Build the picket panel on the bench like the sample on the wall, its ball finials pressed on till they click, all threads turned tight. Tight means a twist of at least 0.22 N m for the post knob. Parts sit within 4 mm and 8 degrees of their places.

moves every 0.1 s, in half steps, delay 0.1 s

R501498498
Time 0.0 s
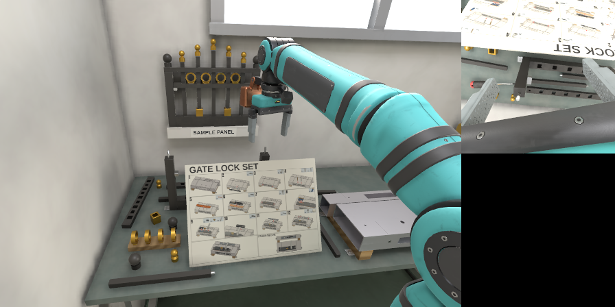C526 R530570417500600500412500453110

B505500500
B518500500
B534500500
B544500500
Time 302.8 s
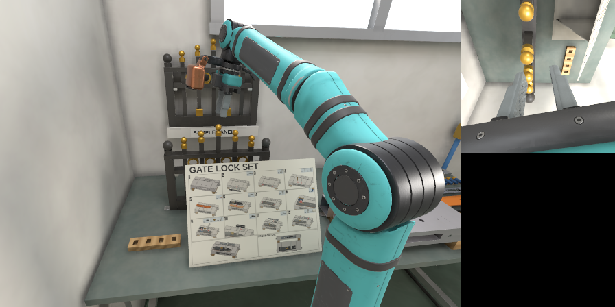C526 R493558436482598494539502408031

R518494386498500495500
R511496416502506496500
R507498452
hold
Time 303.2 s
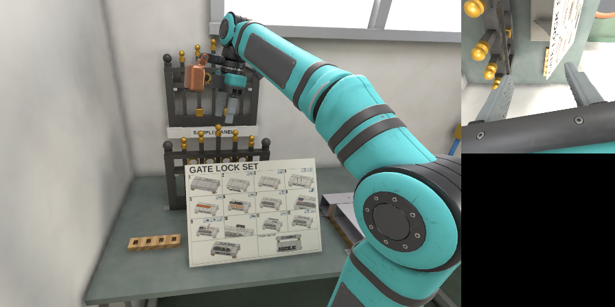C526 R495556417485599492541499409070

hold
hold
hold
hold
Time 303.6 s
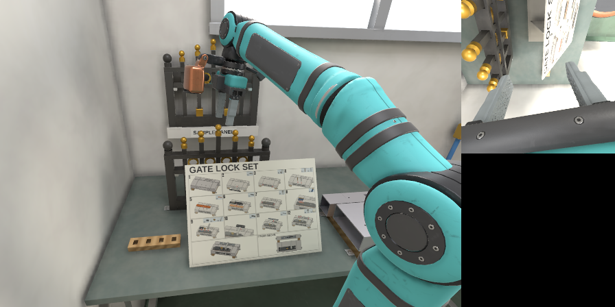C526 R495557415485599493539499408070

hold
hold
hold
hold
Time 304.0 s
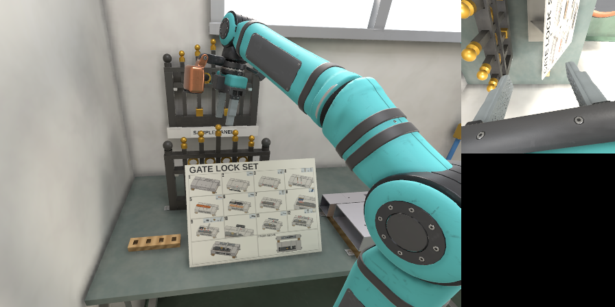C526 R495557415485599493539499408070

hold
hold
hold
hold
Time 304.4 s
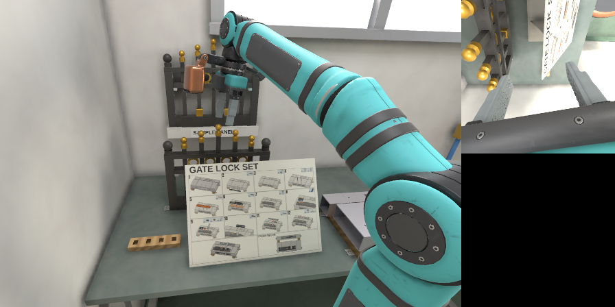C526 R495557415485599493539499408070

done
